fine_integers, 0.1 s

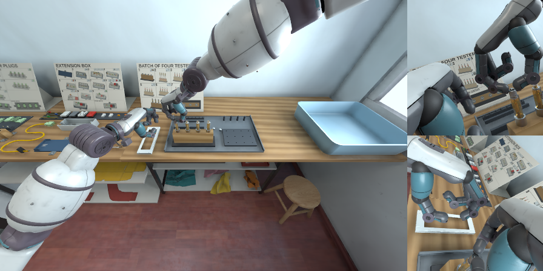R 721 128 155, -1 1 -100, 54 84 1, 0, tips 23 44 134, 27 71 136, 9 55 79. L 702 218 134, 45 -39 -80, -85 7 -51, 10, tips 24 -36 133, 26 -80 135, 9 -54 92. Base. Head 0 45. Camera 231 -1 545, 71 0 -71, 0 -100 0
72102,12849,15486,-8777,-30071,-192,0,2269,4353,13355,2703,7082,13594,854,5508,7934,70247,21766,13417,-18471,22238,-9488,1045,2381,-3626,13317,2646,-8001,13515,873,-5419,9243,0,0,0,2,7857

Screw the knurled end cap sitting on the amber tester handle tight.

71995,12941,15383,-10361,-29602,-57,0,2519,5074,13025,2819,6462,13245,855,5511,7925,70293,21826,13396,-18475,22236,-9493,1043,2388,-3583,13320,2647,-8005,13511,801,-5400,9198,6,17,-2,-2,7856
